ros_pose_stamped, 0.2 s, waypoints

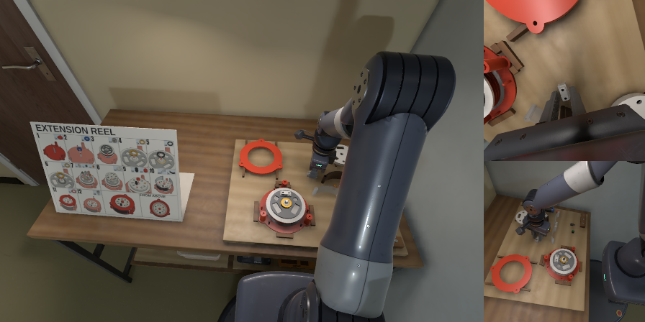R 518 -57 843, 0 0 -100, 97 -25 1, 23. Base. Camera 17 159 1511, 62 5 -78, 7 -100 0
pose: {position: {x: 0.5178, y: -0.0575, z: 0.8431}, orientation: {x: 0.791, y: 0.612, z: 0.002, w: 0.002}}
gripper: {position: 0.0227}
base: {forward: 0.0000, left: 0.0000, turn_left: 0.000}

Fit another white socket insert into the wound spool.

pose: {position: {x: 0.5178, y: -0.0577, z: 0.8434}, orientation: {x: 0.791, y: 0.612, z: 0.005, w: -0.001}}
gripper: {position: 0.0000}
base: {forward: -0.0004, left: 0.0000, turn_left: 0.000}
